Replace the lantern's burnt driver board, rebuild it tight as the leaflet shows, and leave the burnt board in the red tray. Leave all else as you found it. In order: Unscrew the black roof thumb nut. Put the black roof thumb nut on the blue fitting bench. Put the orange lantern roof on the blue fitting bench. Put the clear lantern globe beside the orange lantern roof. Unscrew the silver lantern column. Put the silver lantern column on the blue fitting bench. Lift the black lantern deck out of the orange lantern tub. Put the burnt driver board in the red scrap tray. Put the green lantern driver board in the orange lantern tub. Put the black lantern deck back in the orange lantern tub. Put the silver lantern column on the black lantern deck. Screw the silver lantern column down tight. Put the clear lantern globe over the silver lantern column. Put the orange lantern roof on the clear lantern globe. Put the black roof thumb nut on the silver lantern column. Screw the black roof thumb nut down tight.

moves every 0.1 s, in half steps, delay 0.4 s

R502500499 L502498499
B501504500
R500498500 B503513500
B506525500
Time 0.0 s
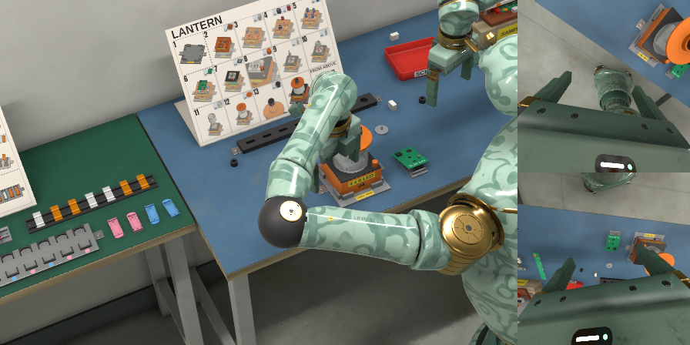C545 R582805612500600500428500430110e642761651 L516813562500600500572500570110e492773495

L495502497 B509537500
B512546500
B513553499
B514558499
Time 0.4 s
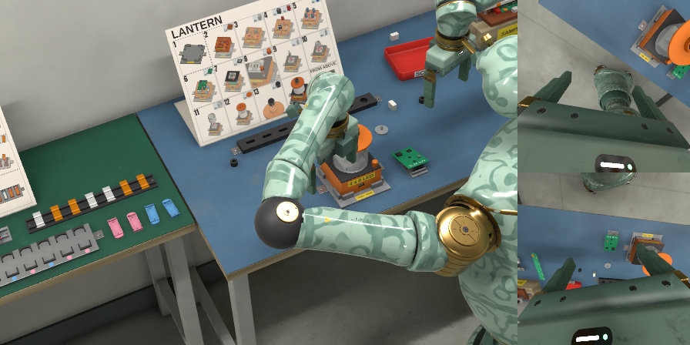C545 R577805609500600499428500430110e637761648 L512813559500600500572500570110e487773492

B515560500
B515559500
B514555500
B512548500
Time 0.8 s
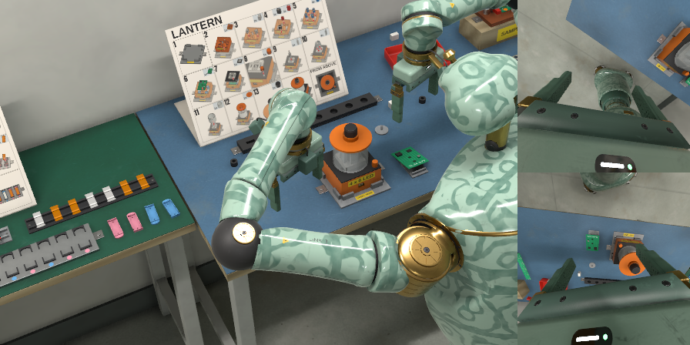C545 R557805597500600499428500431110e617761637 L491813547500600500572500570110e467773480

B509538499
B507529499
B504515500
hold
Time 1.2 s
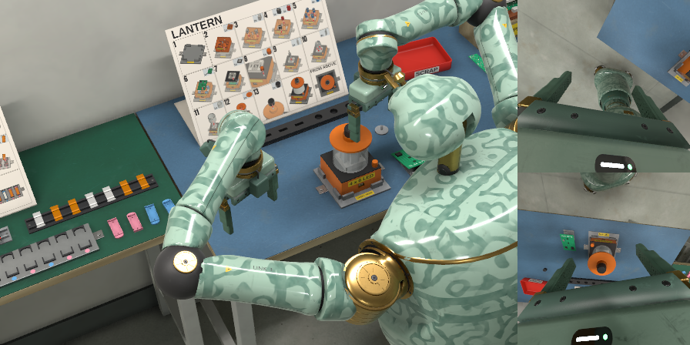C545 R537805586501600500428500431110e600761627 L471814536500600500572500570110e449773471

hold
hold
hold
hold
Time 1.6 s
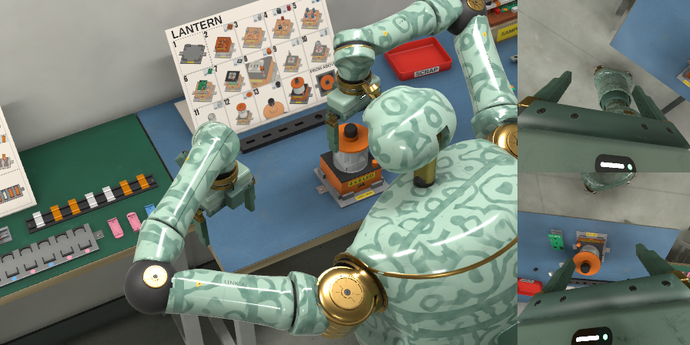C545 R528805581501600500428500431110e589761620 L462814531500600500572500569110e438773464

hold
hold
hold
hold
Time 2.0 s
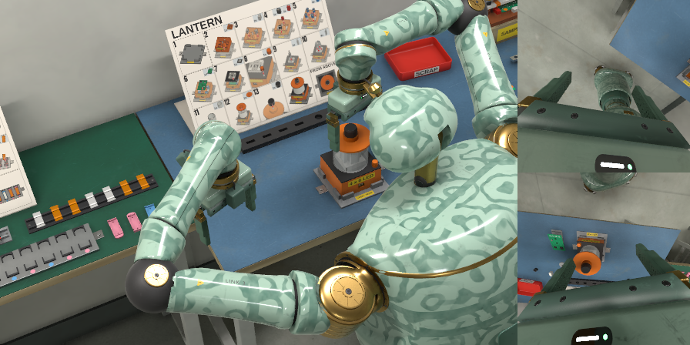C545 R528805581500600500428500431110e589761620 L462813531500600500572500569110e438773464

R501500502500518500500 L500500482500494500500
R501502507500540500493 L499500459500488500500
R501504510500564500500 L496498432500480500500
R501506513500582500495 L496498413500472500500
R502508514500588500500 L498498406500470500500
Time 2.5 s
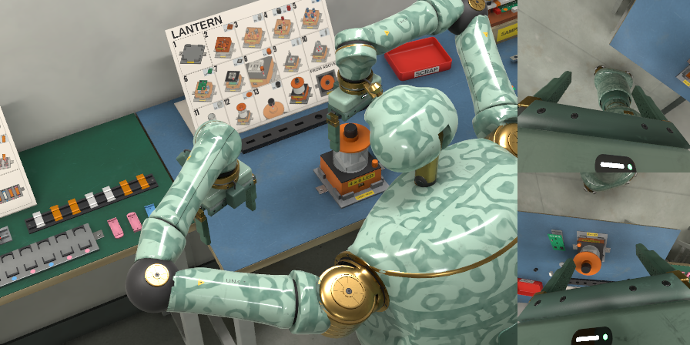C545 R528805581500600500428500431110e589761620 L463813531500600500572500569110e438773464

R500508516500592500495 L498498409499472498500
R502508517500594500500 L497500429497478500500e525512428
R502508517503596500495 L498500452497486500500e524498448
R502508517503596500500 L500498476e516490473
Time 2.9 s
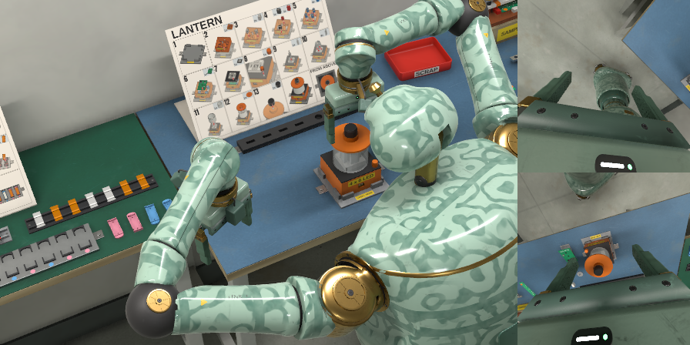C545 R528806583500600499405500470098e590762621 L462813518500600501561500579110e440775450

R500508516500594500495
R500508516500594500500
R502508517500594500496 L500500500500498500500
R502506517501594502500
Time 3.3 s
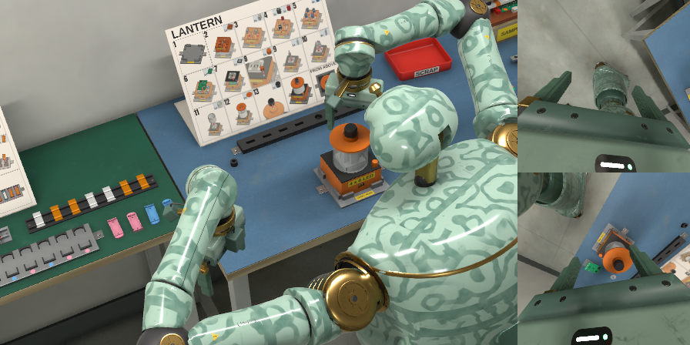C545 R529808588500600500413500549088e591766623 L461813501500600501546499589110e446777432

R500506516501596502495
R500508516500596500500
R500508518500596500495
R502508517500594500500
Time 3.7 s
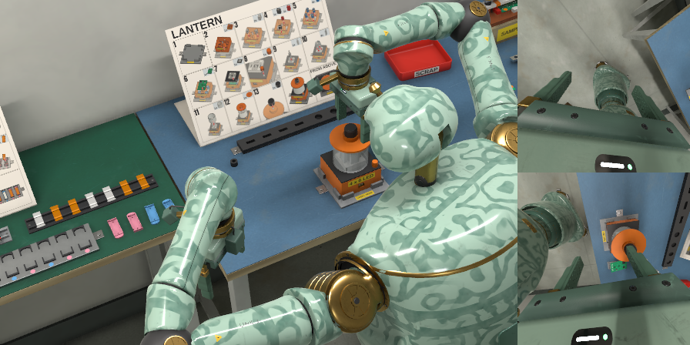C545 R529810591501600499458501591079e592769624 L461813501500600500546500589110e446777432

R502506514500594500495
R500508516500594500500
R500508516500594500495
R500508516500594500500
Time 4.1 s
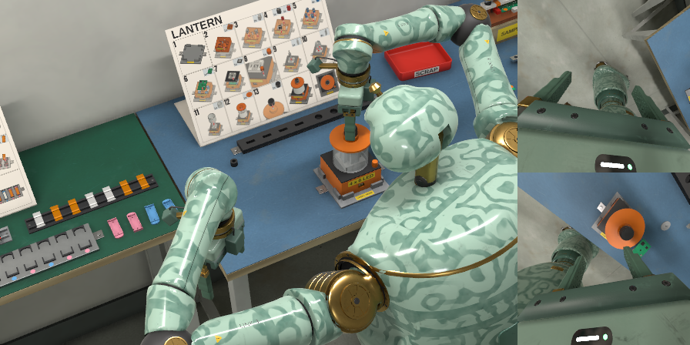C545 R529812595500600500530500595069e593772626 L461813501500600500546500589110e446777432

R500508516503594500495
R500508516502592499500
R500508516500592500496e500528506
R500508516500588500500
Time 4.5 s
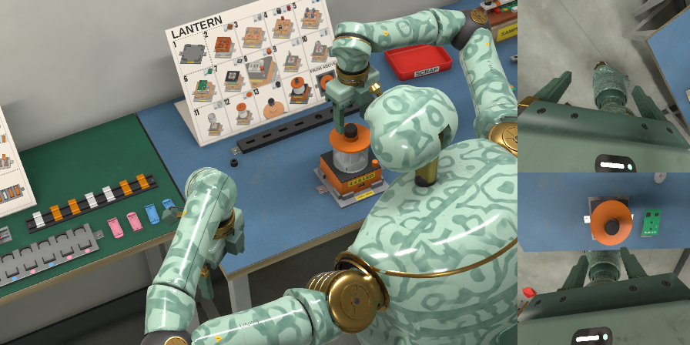C545 R529814598500600499586500552059e593776627 L461813501500600500546500589110e446777432

R502508514500588500495
R502508514501588502500
R500508516500586500494
R500510516500582500500
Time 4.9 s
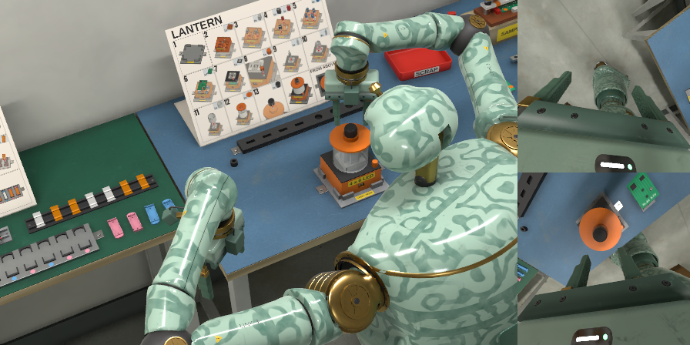C545 R528816602500600500599500483050e593781628 L461813501500600500546500589110e446777432

R501510513500578500500
R502512509500562500500e504508502
R501512507500544500500
R500506503500522500500
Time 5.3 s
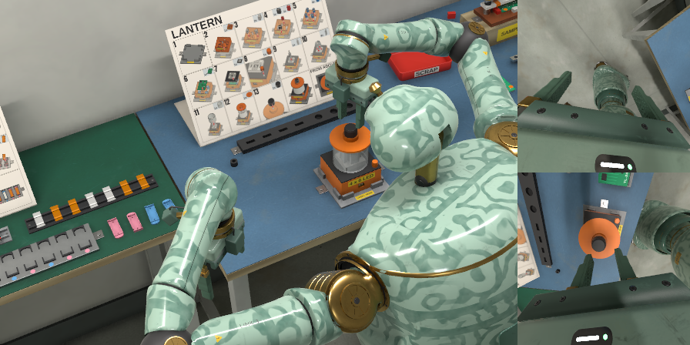C545 R529818606500600500560500420039e594787629 L461813501500600500546500589110e446776432

hold
R502498499
R502498499500500500500
hold
